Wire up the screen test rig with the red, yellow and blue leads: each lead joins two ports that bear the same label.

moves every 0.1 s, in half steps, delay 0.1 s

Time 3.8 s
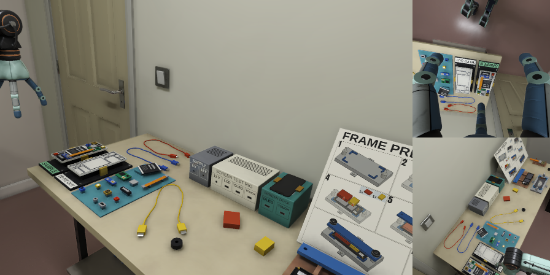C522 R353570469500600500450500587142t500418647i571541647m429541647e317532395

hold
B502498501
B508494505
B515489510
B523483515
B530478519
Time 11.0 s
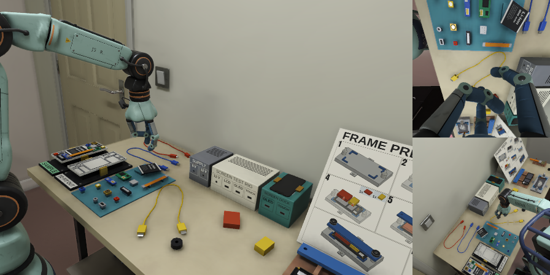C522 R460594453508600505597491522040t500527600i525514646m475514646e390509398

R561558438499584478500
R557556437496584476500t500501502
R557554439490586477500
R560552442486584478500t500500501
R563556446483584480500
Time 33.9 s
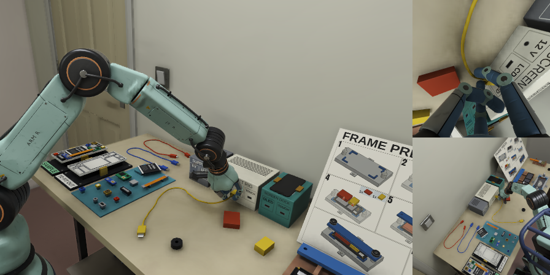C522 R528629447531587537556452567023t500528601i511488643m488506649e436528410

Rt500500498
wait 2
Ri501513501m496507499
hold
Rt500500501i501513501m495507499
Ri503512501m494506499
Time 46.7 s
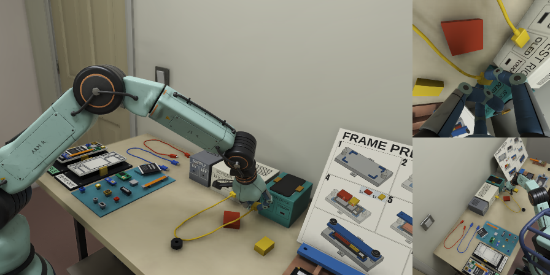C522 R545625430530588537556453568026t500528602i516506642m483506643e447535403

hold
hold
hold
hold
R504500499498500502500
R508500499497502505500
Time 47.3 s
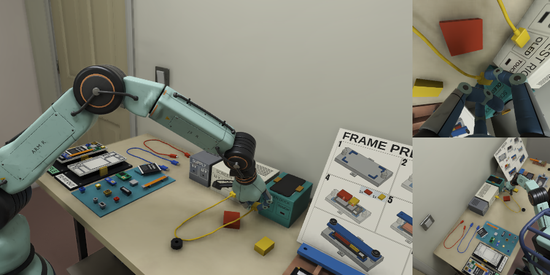C522 R545625430530588536557453568026t500528602i516506642m483506643e447536403

R510502500495502507500
R510502500495502509500
R510504500495502509500
R510504500495502507500
R510502500497502505500
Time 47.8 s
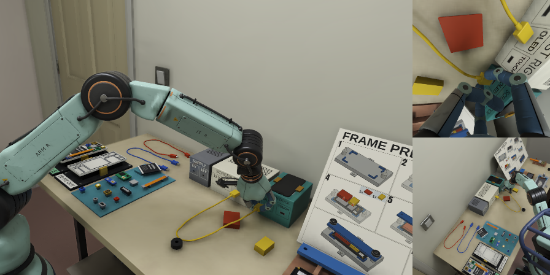C522 R548626430524592532561460569026t500528602i516506642m483506643e451540404

R510504500497502505500
R510506502
R511504504
R509504503
R509504503
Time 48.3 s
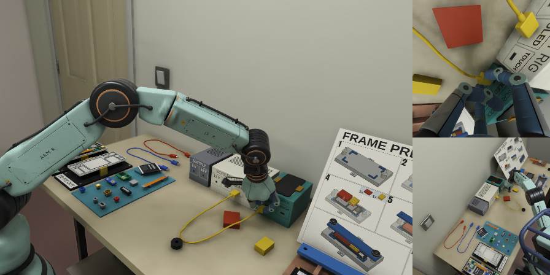C522 R550627431522593530563463569026t500528602i516506642m483506643e454544404

R507502505
R507500507502500498500
R508502511504500497500
R508502513505500495500
R508502511505500495500
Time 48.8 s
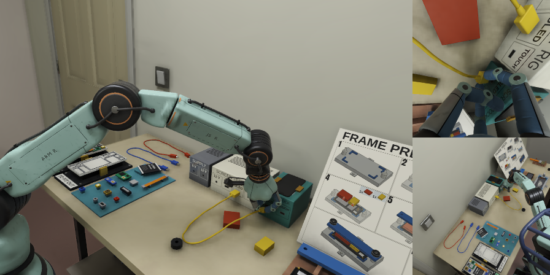C522 R552628433523592531562461568014t500528602i507505638m493505638e455545405

R507502509505500495500
R507502507t500500499
R505500503
hold
Rt500500501
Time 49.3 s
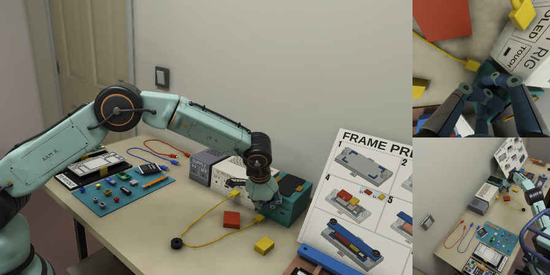C522 R554628435525590534561458567013t500528601i506505638m494505638e456545405

R496500499
R487502492501504496500t500500498
R479504485501510492500
R475504482501510492500
R478502485501508494500
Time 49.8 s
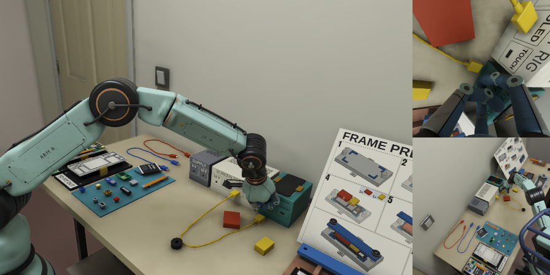C522 R551628432530589533562455564013t500528600i506505638m494505638e451540404

R489502492
Rt500500501
hold
Rt500500502
Rt500500502i506502505m493503505
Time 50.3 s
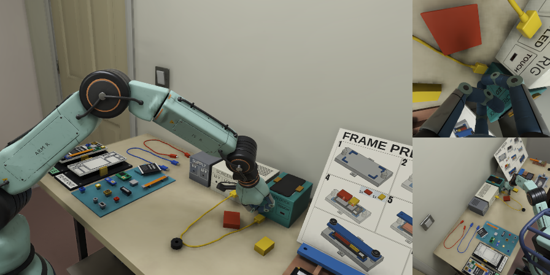C522 R549629431533588533563453562013t500528601i506505638m494505638e449538404

Rt500500501i513506507m487507507
Rt500500498i514506507m486507507
Ri513507505m487507505
hold
hold
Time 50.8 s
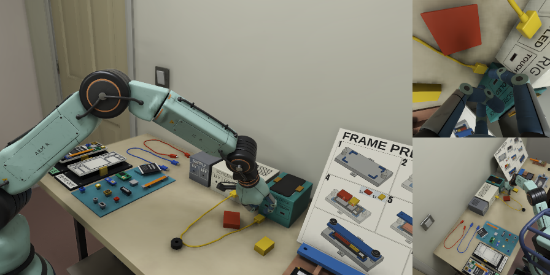C522 R549629431533588533563453562038t500528600i523513646m477513647e449538404

Rm498501500
Rt500500501
hold
Rt500500502
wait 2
R498510500t500500501
R496522499
R496532499
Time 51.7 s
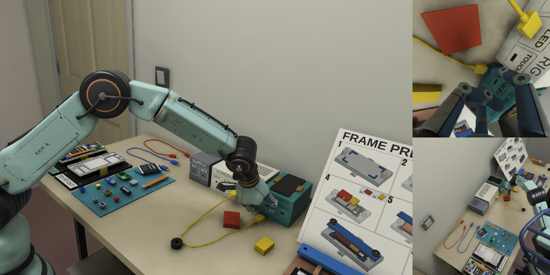C522 R548630431533588533563453562040t500528602i524514647m476514647e450538404

R498538498
R500532498
R500522498
R498512500
hold
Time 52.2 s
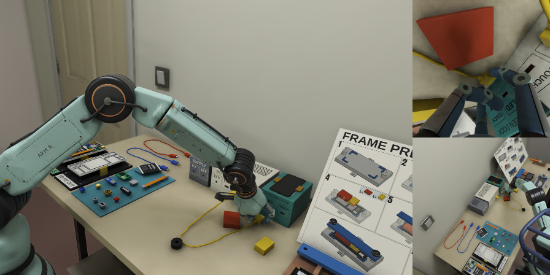C522 R548638430533588533563453562040t500528603i524514647m476514647e452541405

R500500500
hold
hold
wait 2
Ri494496502m506496502
Ri487492494m513492494
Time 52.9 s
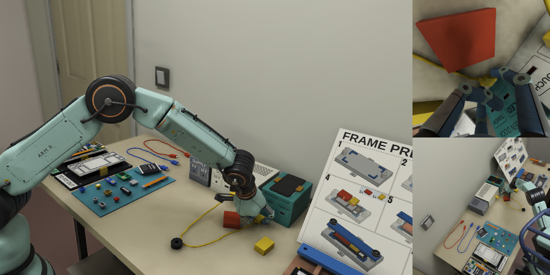C522 R548638430533588533563453562039t500528602i524514647m476514647e452541405

Ri486492494m513492494
Ri487492494m513492494
Ri486495493m514495493
Ri485497493m515497493
Ri485498493
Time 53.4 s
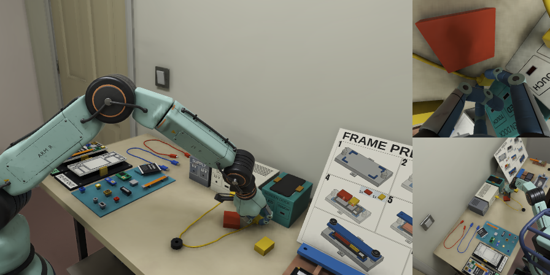C522 R548638430533588533563453562026t500528603i517505644m483506644e452541405

Rm514499494
Ri485499493
hold
hold
hold
R495488495500498498500
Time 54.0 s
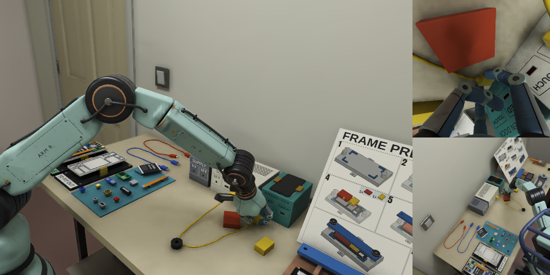C522 R548638430533588533563453562026t500528603i516505644m483506644e452541405

R493474491
R491458493500494500500
R492450499500488502500
R496458503500488500500
R498470502500490500500
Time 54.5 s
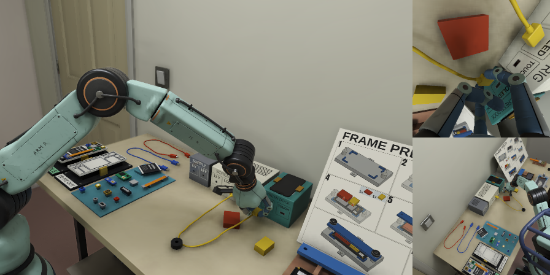C522 R546628429531588535558453566026t500528602i516505644m483506644e448536403

R498484502
R500494500
hold
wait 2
R502502502
R506504501
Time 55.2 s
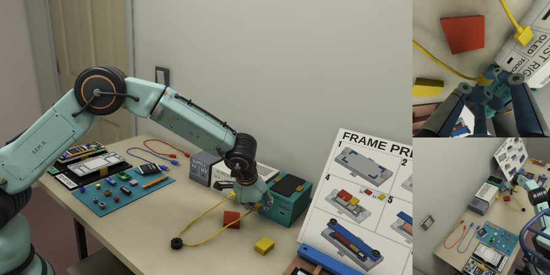C522 R546626430530588536557453568026t500528602i516505644m483506644e448536403

R509506503500502498500
R510504502
R510504502
R510506502498502500500
R510506502
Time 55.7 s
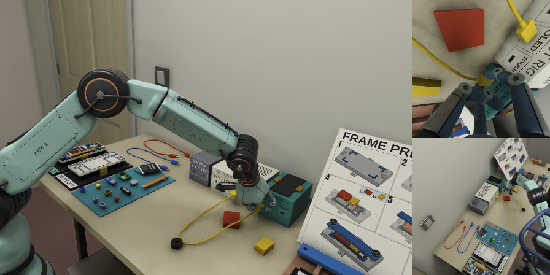C522 R548627430531588535557453567026t500528603i516505644m483506644e450538403

R511506504
R509504505
R509504505
R507502505
R507500507
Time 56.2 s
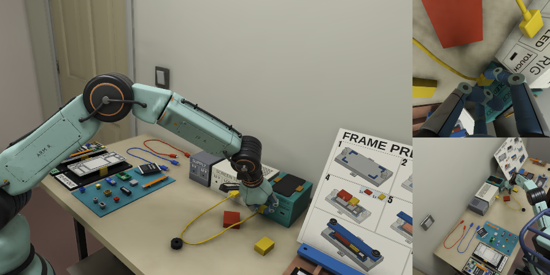C522 R551629431531588535557453567026t500528603i516505644m483506644e452540404

R507500509
R508502511
R508502513
R510500515
R512500514
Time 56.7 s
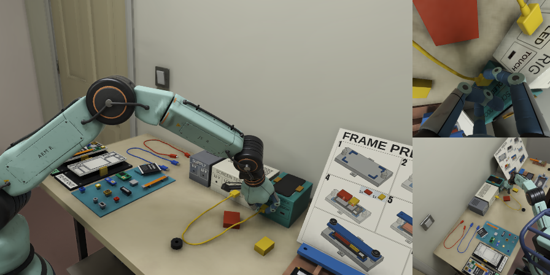C522 R552628433531588535558453567025t500528602i516502642m482502643e453542405

R512502514
R510504513
hold
R498504500
R491502493
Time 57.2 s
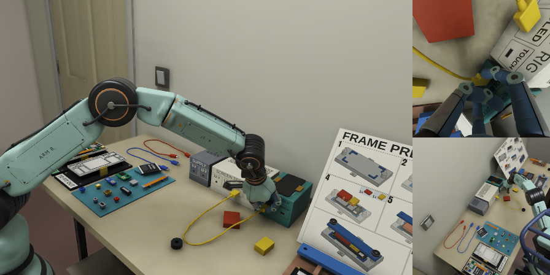C522 R553628434531588535557453567025t500528602i516499641m482499642e453542405

R493502493
hold
hold
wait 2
Rt500500498i506503499m494503499
hold
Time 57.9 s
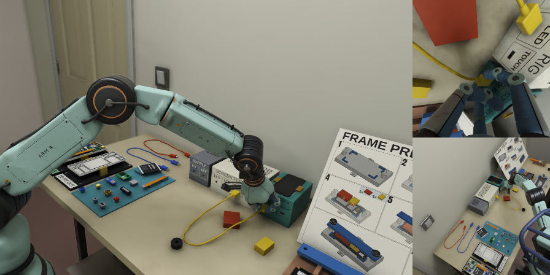C522 R552628433531588535557453567026t500528602i516504643m482504644e452541404

Rt500500499i506504498m494503498
Rt500500501i507505500m493505500
Rt500500502i504505503m498505503
Ri499503503m503503503
Ri496501502
